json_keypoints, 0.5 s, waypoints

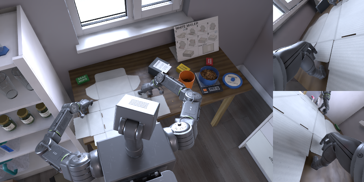R 573 -222 2, 3 11 -99, 28 95 12, 28, tips 13 11 91, 13 68 92, 5 37 62, -8 34 56, -18 33 50. L 594 174 1, 8 -10 -99, -66 74 -12, 28, tips 13 -11 91, 13 -68 91, 5 -36 63, -9 -34 56, -18 -33 50. Base. Camera -223 55 1261, 55 -15 -82, -31 -95 -3
{"right": {"points": [569.1, -235.5, 120.8, 566.4, -244.6, -1.2, 580.1, -198.8, 4.6], "thumb": [12.7, 11.5, 90.8], "index": [13.2, 67.8, 91.6], "middle": [5.2, 36.6, 62.5], "ring": [-8.4, 33.7, 55.6], "little": [-18.0, 32.7, 50.2]}, "left": {"points": [584.8, 185.6, 120.2, 577.9, 192.1, -1.9, 609.7, 156.0, 4.0], "thumb": [12.8, -10.9, 90.5], "index": [13.2, -67.6, 91.1], "middle": [4.8, -36.3, 62.5], "ring": [-8.6, -33.9, 55.7], "little": [-17.5, -33.2, 50.0]}, "base": [0.0, 0.0, 0.000]}

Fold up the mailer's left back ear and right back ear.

{"right": {"points": [568.3, -224.0, 118.2, 566.0, -232.7, -3.9, 580.3, -186.3, 2.3], "thumb": [12.7, 10.9, 90.8], "index": [13.1, 67.8, 91.8], "middle": [5.5, 36.7, 62.7], "ring": [-8.5, 33.9, 54.8], "little": [-17.3, 32.7, 50.3]}, "left": {"points": [583.1, 171.5, 118.2, 577.3, 178.4, -3.9, 609.1, 142.2, 2.2], "thumb": [12.9, -10.8, 90.6], "index": [13.0, -67.6, 91.0], "middle": [4.8, -36.3, 62.9], "ring": [-8.2, -33.9, 55.6], "little": [-17.2, -33.2, 50.0]}}
